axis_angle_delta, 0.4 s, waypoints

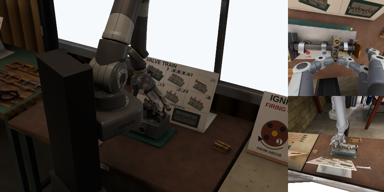R 371 169 158, 7 -16 -99, 38 -91 17, 6, tips 0 -17 158, 30 99 175, 0 12 160, -30 94 176. Base. Camera -540 -968 1078, 53 68 -51, 79 -62 0

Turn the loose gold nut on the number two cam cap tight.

position: 0.1 0.1 -0.1; rotation: 0.00 0.00 1.00 40.5; gripper: 1.4; thumb: 0.0 -0.5 0.0; index: 0.0 0.0 0.0; middle: 0.0 0.4 0.0; ring: 0.0 0.0 0.0
base: 0.0 0.0 0.0
